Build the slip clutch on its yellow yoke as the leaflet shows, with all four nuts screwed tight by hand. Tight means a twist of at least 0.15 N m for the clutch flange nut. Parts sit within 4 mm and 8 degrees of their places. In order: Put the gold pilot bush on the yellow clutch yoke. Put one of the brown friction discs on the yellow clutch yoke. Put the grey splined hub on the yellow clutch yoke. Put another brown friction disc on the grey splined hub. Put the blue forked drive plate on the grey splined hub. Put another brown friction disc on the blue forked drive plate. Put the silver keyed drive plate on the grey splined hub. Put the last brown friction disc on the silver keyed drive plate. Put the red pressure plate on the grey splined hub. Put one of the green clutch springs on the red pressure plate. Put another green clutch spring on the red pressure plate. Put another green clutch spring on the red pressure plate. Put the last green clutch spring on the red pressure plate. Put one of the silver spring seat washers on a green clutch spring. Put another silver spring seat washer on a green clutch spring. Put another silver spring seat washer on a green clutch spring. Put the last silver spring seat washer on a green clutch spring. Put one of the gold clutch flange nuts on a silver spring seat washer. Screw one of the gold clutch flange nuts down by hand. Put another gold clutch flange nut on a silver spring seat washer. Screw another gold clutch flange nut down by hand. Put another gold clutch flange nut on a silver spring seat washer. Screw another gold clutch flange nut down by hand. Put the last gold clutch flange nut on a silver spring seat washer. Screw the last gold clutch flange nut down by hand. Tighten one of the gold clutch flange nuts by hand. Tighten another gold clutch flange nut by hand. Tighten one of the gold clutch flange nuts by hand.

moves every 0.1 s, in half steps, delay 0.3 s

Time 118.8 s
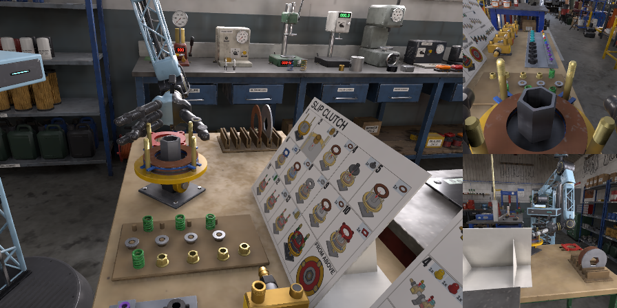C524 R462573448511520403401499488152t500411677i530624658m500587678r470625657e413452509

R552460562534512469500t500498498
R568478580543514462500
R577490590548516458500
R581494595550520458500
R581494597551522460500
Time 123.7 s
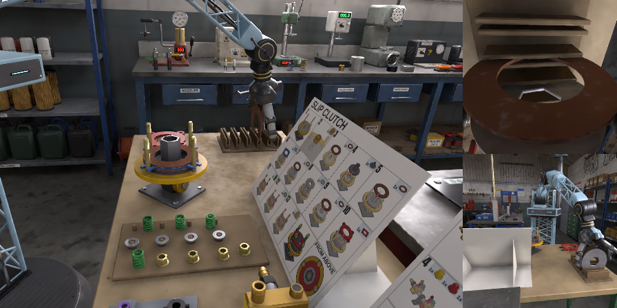C524 R534595534517596522482481597139t500417676i530624658m500580678r470625657e433470475

Rt500521504i500493505r500492506
Rt500521503i500495504m500467502r500492506
Ri500496503r500492506
Ri500499501r500492505
Rr500492505
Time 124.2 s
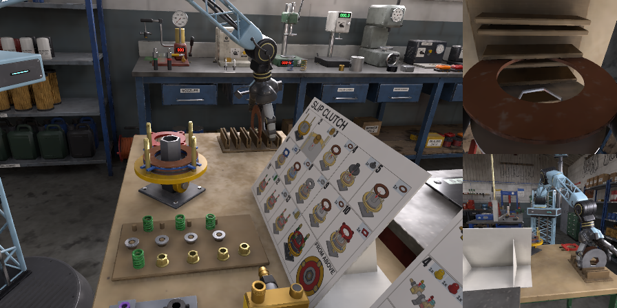C524 R534595534517596522482481597134t500419677i530614666m500577679r470618662e433470475

Ri500499501r500492505
Rr500492505
Rr500492505
Rr500493504
hold
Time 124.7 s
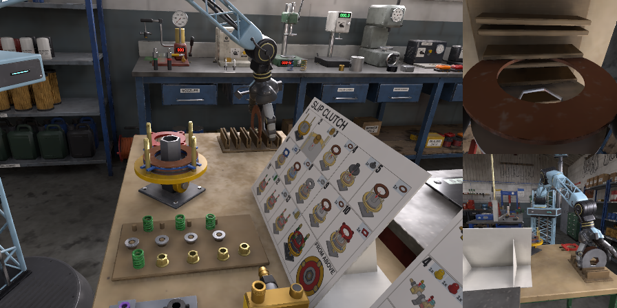C524 R534595534517596522482481597134t500420677i530609670m500577679r470606670e433470475

R500494500
R499488498
R499476498
R499462498
R500446500
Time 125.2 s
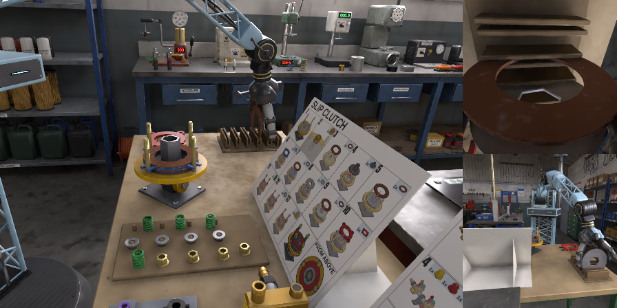C524 R534595535517596522482481597133t500419676i530607671m500576679r470598675e433470475

R499434498
R499424498
R499412498
R498406499
R498404499498500501500
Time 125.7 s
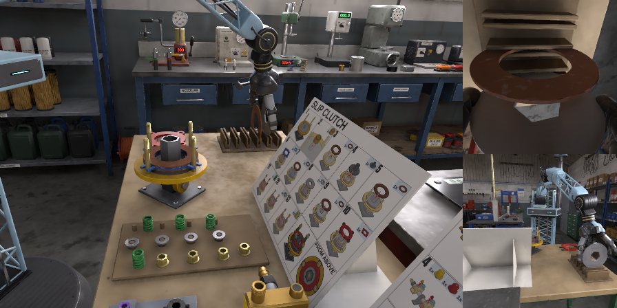C524 R535585534517596522482481597133t500419677i530607671m500576679r470597676e431464474

R490412488492494500500
R479428473484488501500
R461450453473478502500
R445470435461470503500
R435486422453464504500
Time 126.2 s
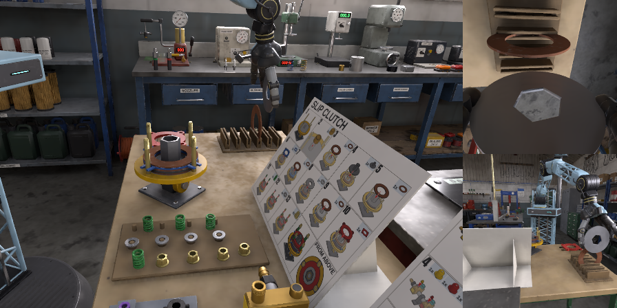C524 R534563533517597520481483597133t500419677i530607671m500576679r470597676e425452473

R429492417449462503500
R428494415447462503500e453448539
R428492415447462505500e454454541
R428494415447462510500e459462537
R428494413448464516500e467472535
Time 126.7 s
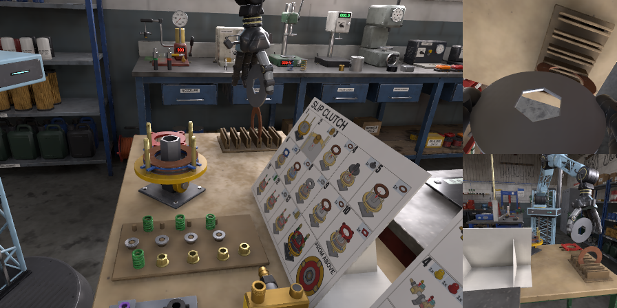C524 R520556516514599492456514589133t500419677i530607671m500576679r470597676e416438476

R428494413448466520500e472480533
R428496415448468520500
R428496415446468522500
R428496413447470524500
R428498413448474528500
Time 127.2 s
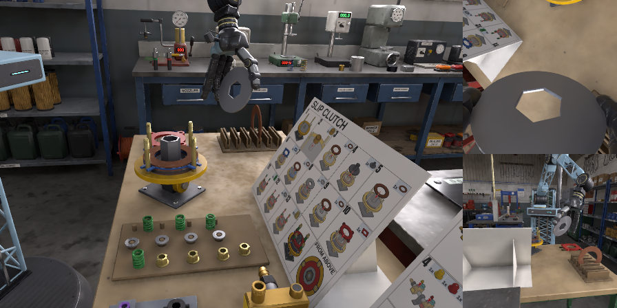C524 R502555493514588454428541556133t500420677i530606671m500577679r470597676e406428485

R430500414447478533500
R430500413448482536500
R430500413449484538500
R429500411448484536500
R430504414450484536500
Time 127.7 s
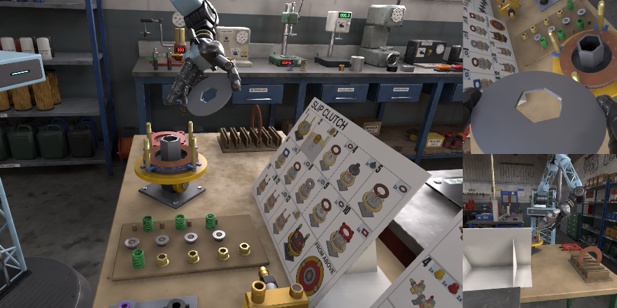C524 R484554471513563423409538515133t500420677i530606671m500577679r470597676e401426492

R438512427455488532500
R452522444466492525500
R471528465477494515500
R485528484
R494520493497500503500
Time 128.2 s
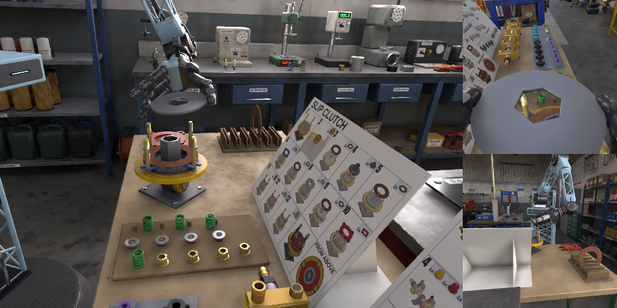C524 R466554449511530405401508491133t500420677i530606671m500577679r470597676e404432498

hold
hold
hold
Ri500504497r500511494
hold
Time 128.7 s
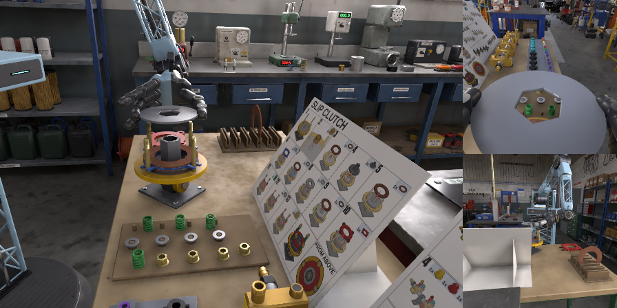C524 R462559444512521403401499488133t500420677i530606671m500577679r470597676e408439501

Rr500511493
Rr500511493
Rr500511492
Rr500511492
Rr500504497
